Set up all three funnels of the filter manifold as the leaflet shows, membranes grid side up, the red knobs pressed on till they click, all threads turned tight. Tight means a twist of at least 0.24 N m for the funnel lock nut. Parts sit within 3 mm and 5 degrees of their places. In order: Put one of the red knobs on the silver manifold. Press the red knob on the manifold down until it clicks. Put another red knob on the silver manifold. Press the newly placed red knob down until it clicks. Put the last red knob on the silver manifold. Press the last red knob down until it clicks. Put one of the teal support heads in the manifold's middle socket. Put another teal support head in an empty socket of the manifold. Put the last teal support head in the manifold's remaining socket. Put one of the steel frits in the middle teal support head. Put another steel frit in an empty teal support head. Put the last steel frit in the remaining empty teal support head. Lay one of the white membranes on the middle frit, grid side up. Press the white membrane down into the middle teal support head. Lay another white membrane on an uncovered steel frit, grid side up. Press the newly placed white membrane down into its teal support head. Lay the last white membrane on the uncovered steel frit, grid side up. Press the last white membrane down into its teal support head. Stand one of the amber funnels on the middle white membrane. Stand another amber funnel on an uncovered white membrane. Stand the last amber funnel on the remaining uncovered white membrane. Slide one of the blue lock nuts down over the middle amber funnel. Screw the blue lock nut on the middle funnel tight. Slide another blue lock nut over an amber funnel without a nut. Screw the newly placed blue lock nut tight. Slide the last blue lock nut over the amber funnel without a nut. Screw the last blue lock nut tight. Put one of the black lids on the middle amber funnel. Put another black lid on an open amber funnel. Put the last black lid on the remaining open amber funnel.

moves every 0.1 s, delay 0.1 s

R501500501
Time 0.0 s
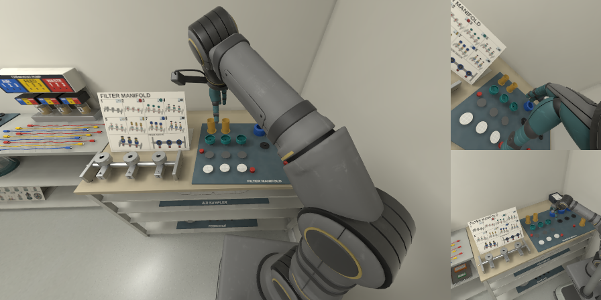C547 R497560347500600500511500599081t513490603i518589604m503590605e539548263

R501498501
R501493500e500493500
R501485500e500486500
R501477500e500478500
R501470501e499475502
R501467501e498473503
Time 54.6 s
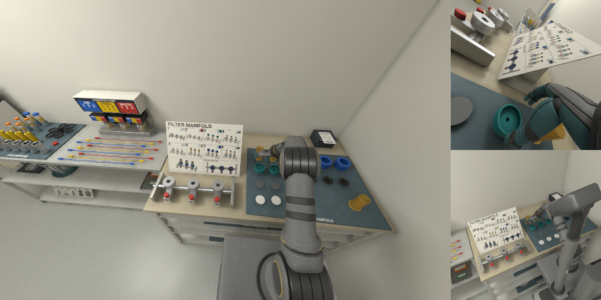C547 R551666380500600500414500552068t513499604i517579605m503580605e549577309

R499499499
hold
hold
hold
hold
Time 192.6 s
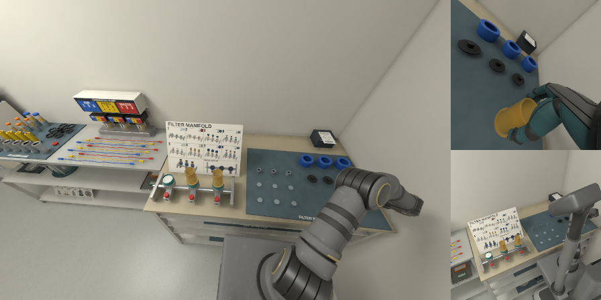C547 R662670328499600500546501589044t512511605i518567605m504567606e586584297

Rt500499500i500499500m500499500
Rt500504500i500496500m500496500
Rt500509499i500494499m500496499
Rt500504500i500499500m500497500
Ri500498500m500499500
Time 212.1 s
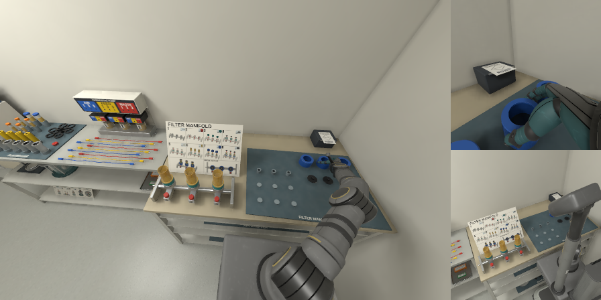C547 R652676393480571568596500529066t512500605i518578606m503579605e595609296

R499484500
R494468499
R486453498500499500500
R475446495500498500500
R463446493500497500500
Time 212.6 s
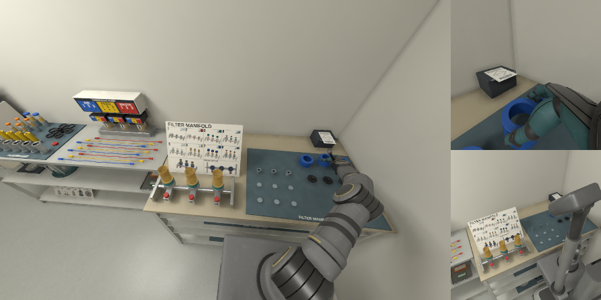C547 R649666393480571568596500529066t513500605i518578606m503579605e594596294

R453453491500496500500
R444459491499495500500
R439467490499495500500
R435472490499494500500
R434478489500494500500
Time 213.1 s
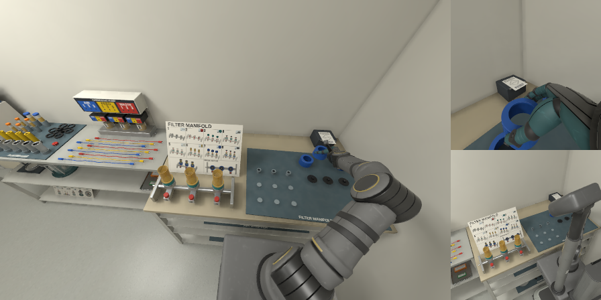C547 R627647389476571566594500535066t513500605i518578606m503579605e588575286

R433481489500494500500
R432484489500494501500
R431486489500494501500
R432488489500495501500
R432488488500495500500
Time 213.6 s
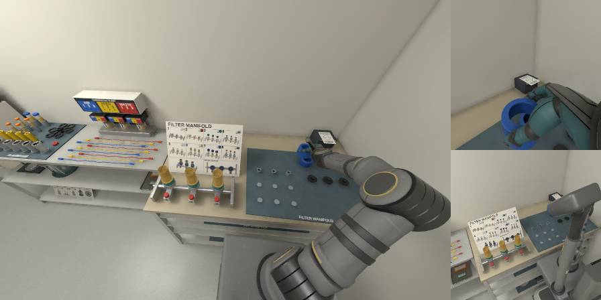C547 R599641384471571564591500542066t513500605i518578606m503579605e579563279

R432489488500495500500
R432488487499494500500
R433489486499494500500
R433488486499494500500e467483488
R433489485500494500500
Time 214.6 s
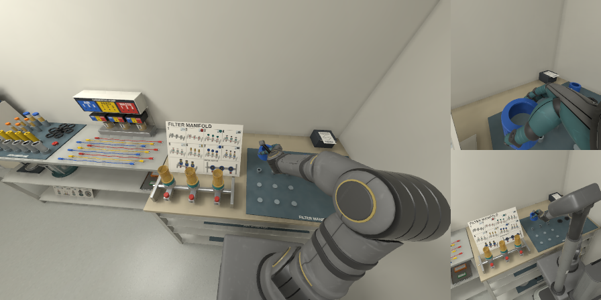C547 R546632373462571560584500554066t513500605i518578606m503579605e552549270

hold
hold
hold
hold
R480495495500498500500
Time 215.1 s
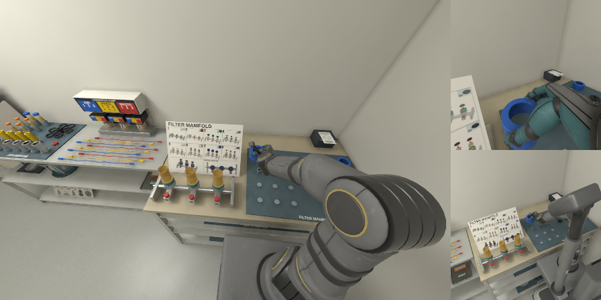C547 R540631371461571559583500556066t513500605i518578606m503579605e550549269

R459492489500497500500
R440489483500496500500
R435489481500495500500
R434489480499495500500
R435489480499495500500
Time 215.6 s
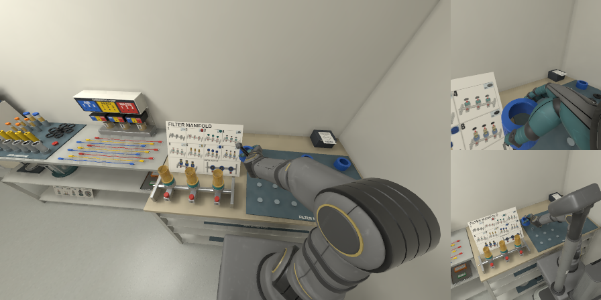C547 R519627365458571557580500560066t513500605i518578606m503579605e543548264

R435489480500495500500
R435489480500495500500
R435489480500494500500t499513501i499492501m501494500
R435489479500494500500e508505528
R435490479500495500500
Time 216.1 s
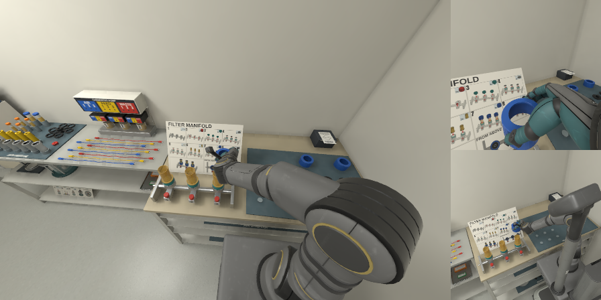C547 R492623356454571553575499566066t512500605i518578606m504579605e542549267

R435491480500495501500
R436495480500495501500
R439501481500495500500t501513500
R453510485500496500500
R469516490
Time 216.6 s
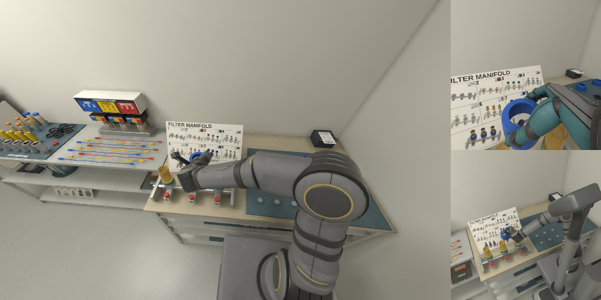C547 R468621348451571550571500570066t512500605i517578606m504579605e539555285

R485514496
hold
hold
Rt502513501m500494500
hold
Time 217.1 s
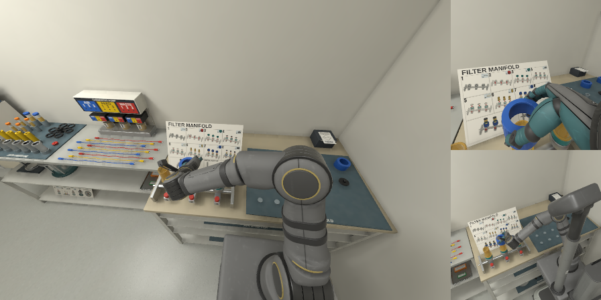C547 R462625347450571550570500571066t512500604i517578606m504579605e536558289

hold
hold
hold
hold
hold
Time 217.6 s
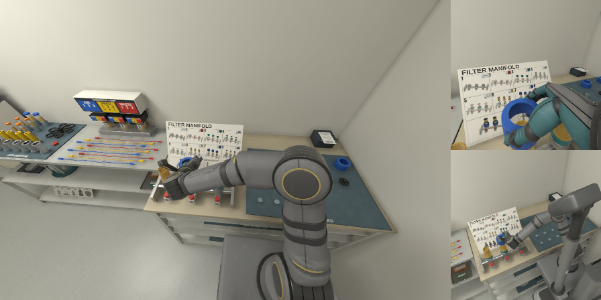C547 R462625347450571550570500571066t513500605i517578606m503579606e536558289

hold
R502499500
hold
hold
hold
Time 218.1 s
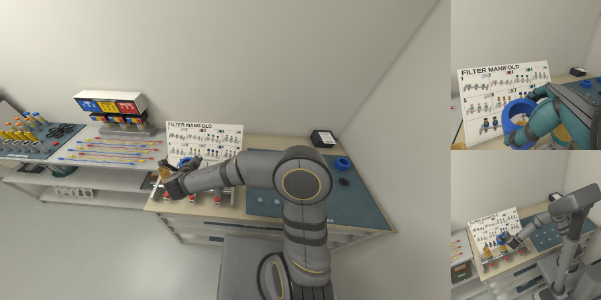C547 R462625347450571550570500571066t513500605i517578606m503579606e536557289

R501509501499500499500
R501520502
R501533503
R501540502500499499500
R501539501
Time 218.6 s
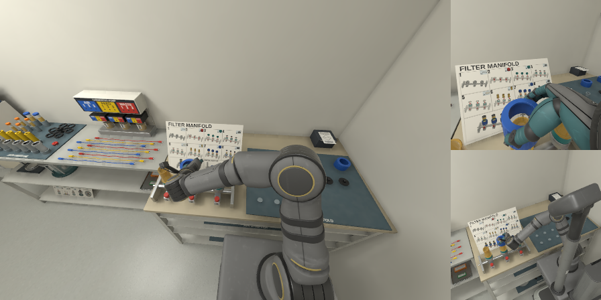C547 R462634347451572549570499571066t513500605i517578606m503579606e534561293

R501534500
R501534499t499513501
R501536500
R501535500e490521518
R501531500
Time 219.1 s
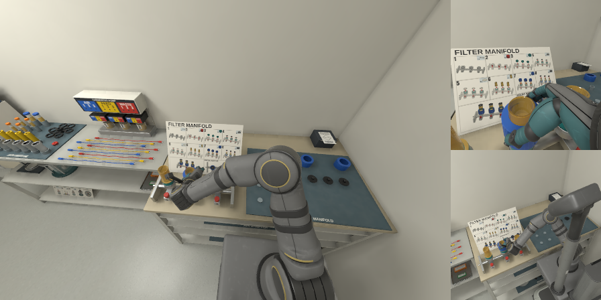C547 R462648347451572549570499572066t512499605i517578606m503579606e529568300

R502524500
R501519499
R501512500
hold
R502502500
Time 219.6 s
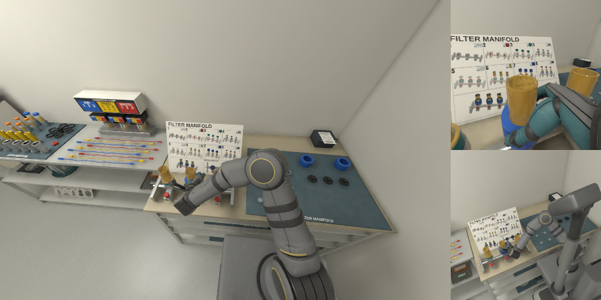C547 R462656347451572549570499572066t513499605i518578606m504578605e527573303

R502502500
hold
hold
Rt500513501i499495500m500495500
Rt499502501i499506498m500502499
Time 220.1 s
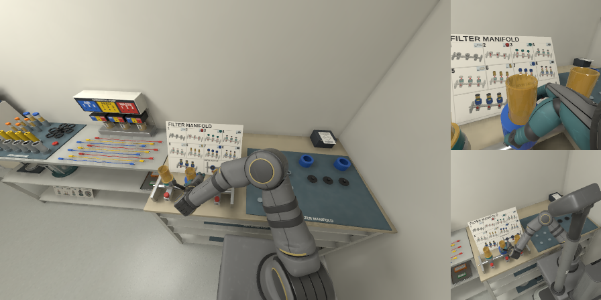C547 R462656347451572549570499572066t513499605i518578606m504578605e527573304

Rt501486497i500520492m499510497
Rt499477491i500528486m499525490
Rt499475486m499527487
Rt499482488m500519490
Rt500491492i500507495m500509494
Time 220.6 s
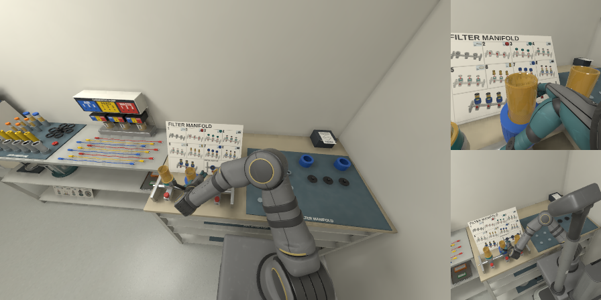C547 R462657347451572549570499572081t513475595i518605593m503604595e527573304

Ri500504497m500504497
Rt500498497
R501499500t500499498
R501498500m500501500
R501496500499499501500
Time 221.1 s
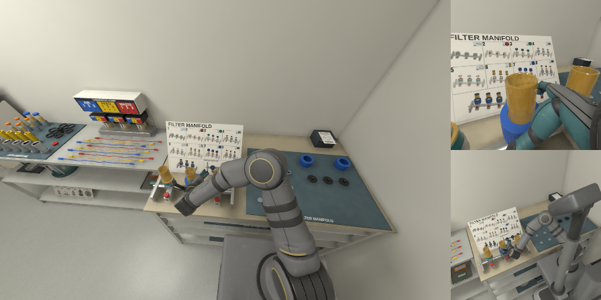C547 R462657347451572549570499572081t513469589i518610590m503610591e527573303

R502495499496496503500
R503494497494493506500
R504494496493491507500
R505493496492489508500
R505492496490486510500
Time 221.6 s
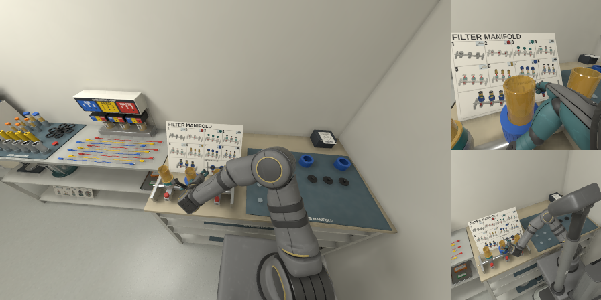C547 R463655346444572541564507576081t513469589i518610590m503611591e533569302

R506491496488484511500
R506491495486483511500
R506491496484484509500
R505491497481485507500
R503490500480486504500e519492490
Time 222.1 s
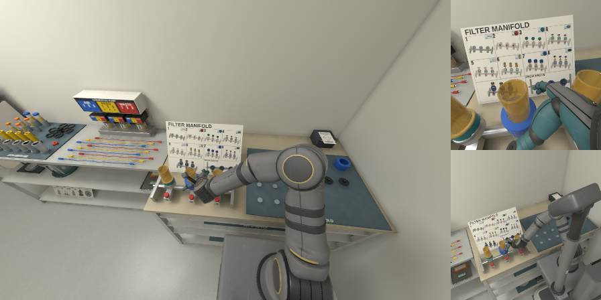C547 R464652343427568510543533584081t513469589i518610589m503611591e546562296

R500488502479488501500e520503501
R497488503479490497500
R495490503478492494500
R493492502477494490500
R492494502478496488500
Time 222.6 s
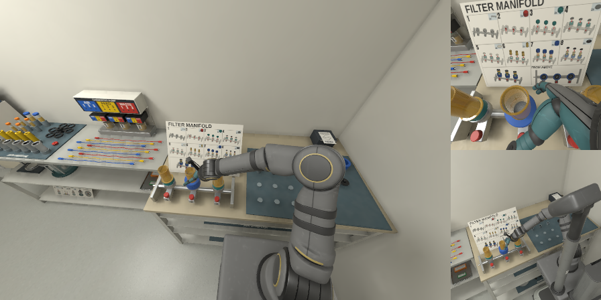C547 R463648343430569484534553578081t513469589i518610589m503611591e553568302

R491495502479497485500
R490496502481498484500
R489497502481499482500
R489498503482500482500
R495499496486500484500
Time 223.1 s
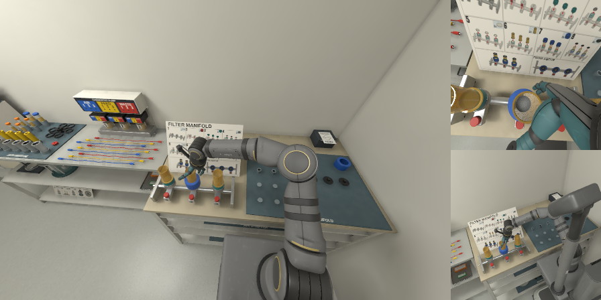C547 R459646344448575459547565560081t513469589i518610589m503611591e542579311

R504500485492500489500
R509501473499500492500
R507502464504500494500
R497504460507500493500
R484506461509500492500i499496503
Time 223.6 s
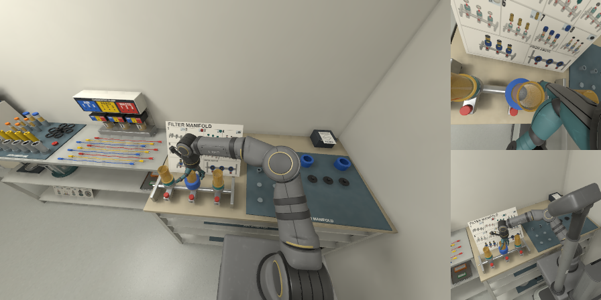C547 R461647335458579456555561557081t513469589i518614587m503611591e539576308

R472506468509500491500i500495504
R464506478509500491500i501494505
R460505491508499493500i502494505
R460505503507499495500
R464503515
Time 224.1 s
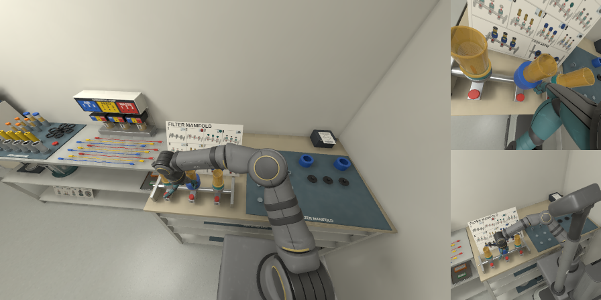C547 R450649326468588466562547563081t513469588i513606592m503611591e523578306

R469501525501499500500i505502499
R477499526i503503498
R487500520499499502500i501503498
R496500511500500502500m504505497
Rm503505497
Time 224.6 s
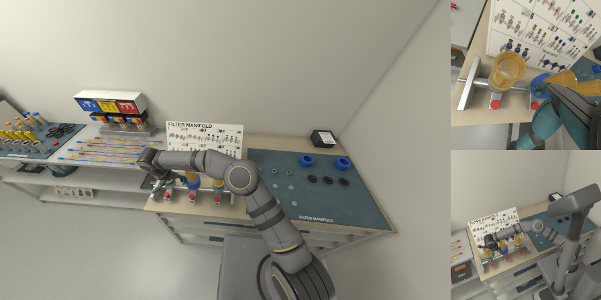C547 R439650333469589466562545564081t513469589i519609590m502608593e513586305

Rm502505497
Rm501505497
hold
R503499504m500505497
R505498515498500503500m500505497
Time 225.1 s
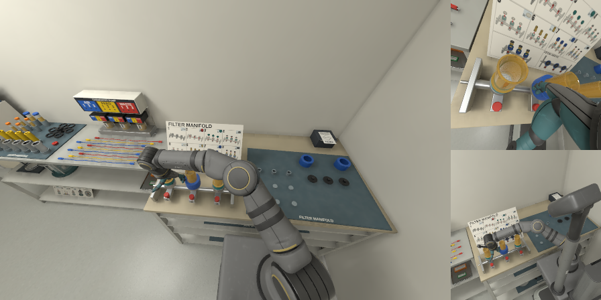C547 R439650333468589467562546564081t513469589i518610590m505609591e513586305

R509496529495500505500m499506497
R519495537492500508500
R529495537491500509500
R538495527490501509500m497507496
R542494516491501509500
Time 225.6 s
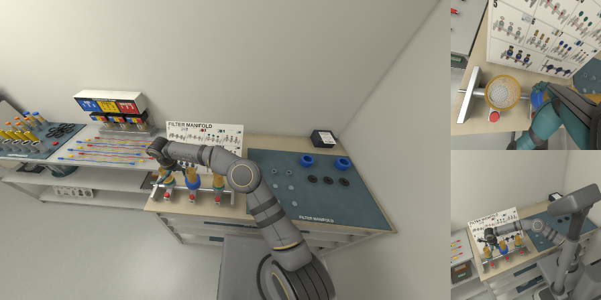C547 R444648343462583460557555561081t513469589i519610590m508612590e521587310

R541495502492501507500m495503498
R537496491495501505500m495500500
R531498482m494498501
R526499475500500500500m496496502
R518502467503500496500i497499501m500496503
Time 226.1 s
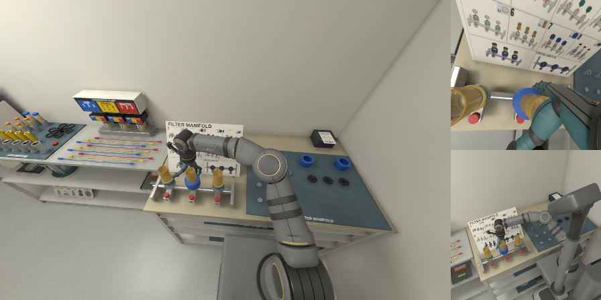C547 R459647341455577454553564556081t513469588i520612588m501614588e537581311

R507503461505500494500i497497502m502497502
R492505460507500492500i497496503
R479506463509500491500i498495503
R468506473509500491500i499494504
R461506483509500492500i501494504
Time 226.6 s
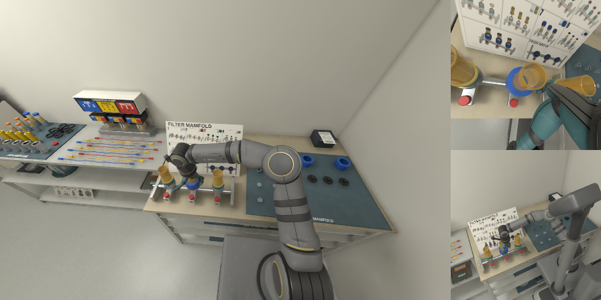C547 R458649328463584461559554560081t513469588i514612588m503611590e533575307

R459505497507500494500
R461504508505499496500i505498502
R466502519i506501500
R472499528500499501500i504503499m502500500
R484498537497500504500i501503498m503502499
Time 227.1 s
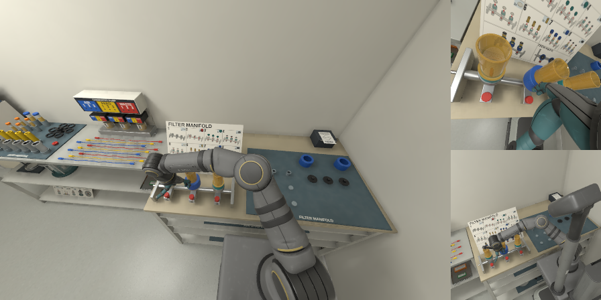C547 R443650329470589467563545564081t513469589i518607592m500608592e516583306

R498497543495500507500i500503498m503504498
R515496543493500509500m503506497
R528495538491500510500m502508496
R538495528490500509500m499510496
R542494516490500509500m498509496
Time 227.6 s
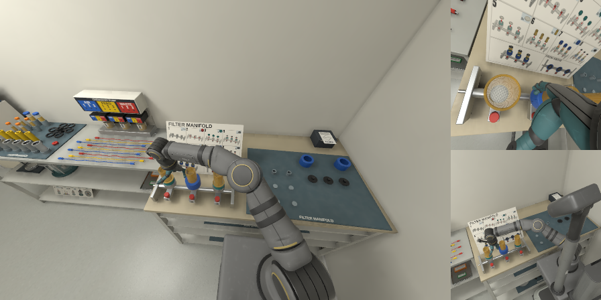C547 R444648343461583460557555560081t513469589i519610590m509608592e521588310

R541495502492501507500m496506497
R537496491494501505500
R531498482498501502500m496499500
R526500475500500499500m495498501
R517502467503500496500i498498501m497496502
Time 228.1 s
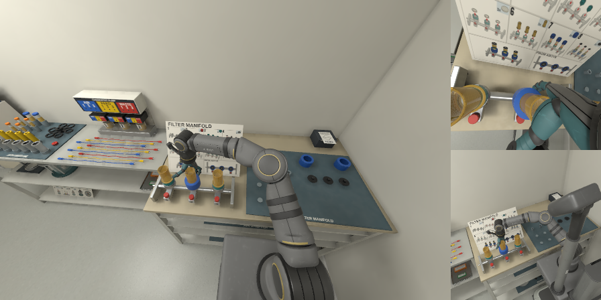C547 R459647341455577454553564556081t513469588i520612588m504615588e537581311

R507503461505500494500i497497502m499496502
R492505460507500492500i497496503
R481506463508500492500i498495504
R480505474507500494500i500494505
hold
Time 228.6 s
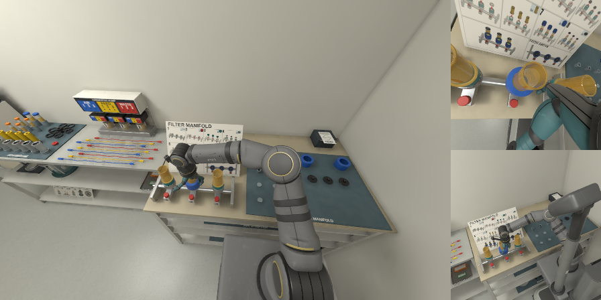C547 R458649328462584461558554560081t513469588i515612588m503611590e534575307

Ri502496503
Ri503498501
Ri503500500
hold
R494500500501500499500i503502499
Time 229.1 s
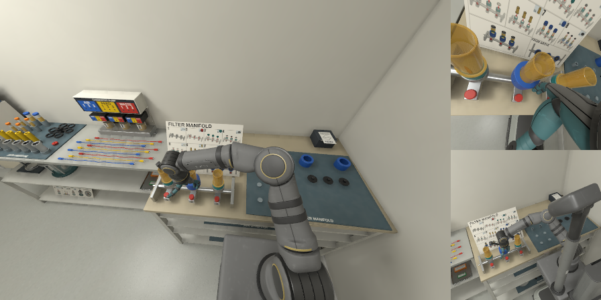C547 R456650326464586463559552562081t513469589i516607592m503611590e532575307

R482502498503500496500i503502499
R470503500505499495500i504503498
R463504505506499495500
R464503515i506504498
R469500525502499500500i506505497
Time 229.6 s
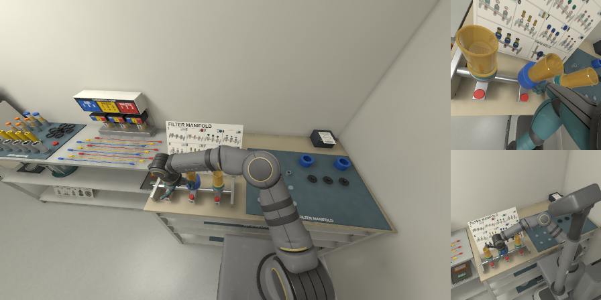C547 R447651326469589467562546564081t513469589i516606592m503611590e520580306

R478498533499499502500i505505497m502501500
R491497540496499505500i501502499
R506496543493500507500i498499500m503506498
R521495541491500509500i497498501m502507497
R533495534490500510500m500509495
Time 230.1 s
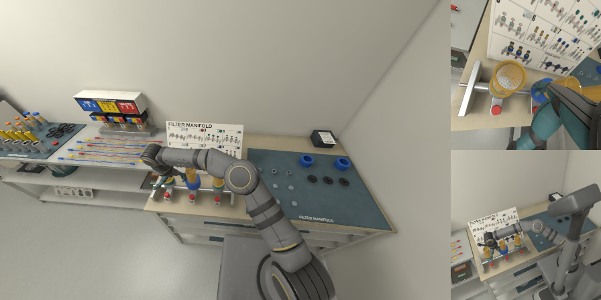C547 R441649341464585462559552561081t513469589i519610590m507605594e516588308

R541495522491500510500m499509495
R542495509492501508500i499500500m497508495
R540496496493501506500
R534497486m496501500
R529499478499500501500m496499501
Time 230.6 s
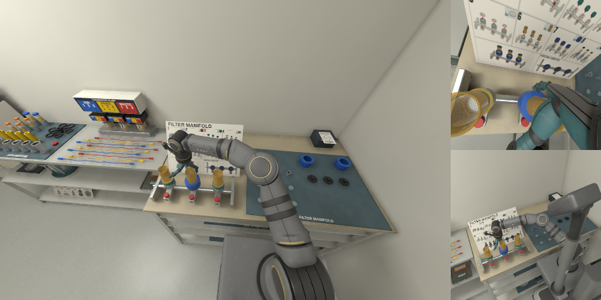C547 R454648345456577454553564556081t513469589i518610590m506616587e533584312

R522501471502500498500m497496502e523475490
R512503463504500495500m499496502
R499504460506501493500i497496502m500497502
R485505461508500492500i497495503
R473506467509500491500i498494504m500499501
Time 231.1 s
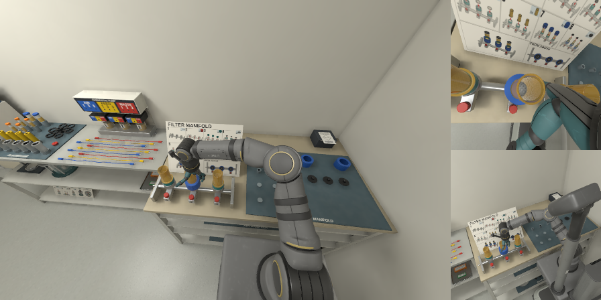C547 R460649331460582459557557559081t513469588i516613587m503611590e537575308

R464506478509500491500i501495505
R460505490508500492500i502495504
R460504502506500495500
R463502514504499497500i506500501
R468500524501499500500i504502499
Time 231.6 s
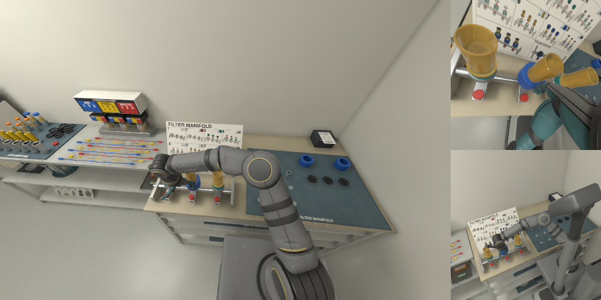C547 R447651326469589467563546563081t513469588i514606592m502610591e520580306

R478498532499499502500i502503498
R491497540496499505500
R506496543493499508500m503505497
R521495542491500510500m503508496
R533495534491500510500i500501500m502511495
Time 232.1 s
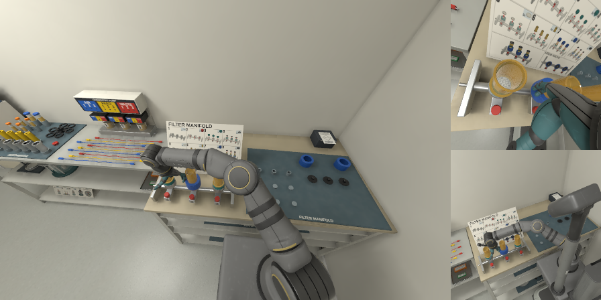C547 R441650341464585462559552561081t513469589i518609590m507603594e516588308

R541495523491501509500m499512494
R543495510492501508500m498511494
R543497499493501506500m495513492
R535497491m493509495
R521498490497501502500m495502499
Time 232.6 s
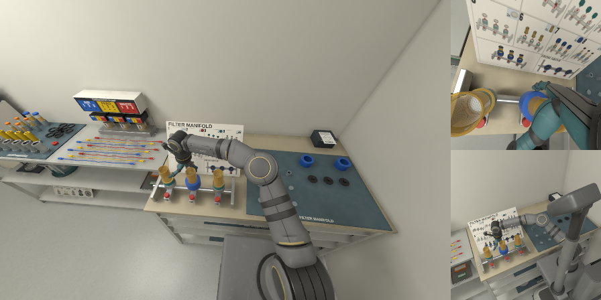C547 R454648345456577454553564556081t513469589i519611590m507616587e533584312

Ri499499500m497496503
Rm499493504
Ri498498501
hold
R501499500500500501500t500502502
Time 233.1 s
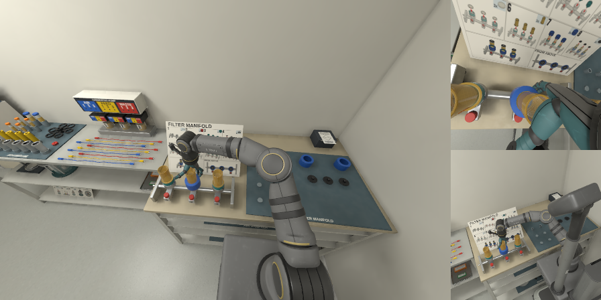C547 R458648343455576453552565555081t513469588i519611589m504613590e536583312

R505499500505500505500t500507507
R509500499510500511500t500511509i499499501
R513500498515501515500t500510508
R514501497517501518500
R513502497518501518500
